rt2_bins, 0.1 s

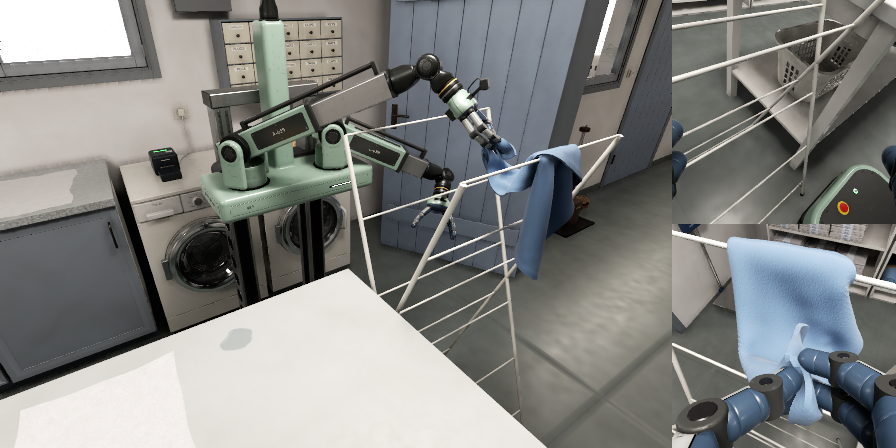R 659 287 1305, 68 34 -65, 44 -90 0, 0, tips 0 3 142, 12 17 145, -12 19 145. L 384 410 873, 52 -66 -54, -69 -70 19, 126, tips 0 75 145, 12 -74 147, -12 -74 147. Camera 1256 -536 1583, -75 45 -48, 52 85 -2

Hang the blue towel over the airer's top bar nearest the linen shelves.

0 129 128 128 128 128 126 255 128 128 128 128 128 128 128 128 128 128 128 128 128 128 128 0 128 128 128 128 128 128 128 128 128
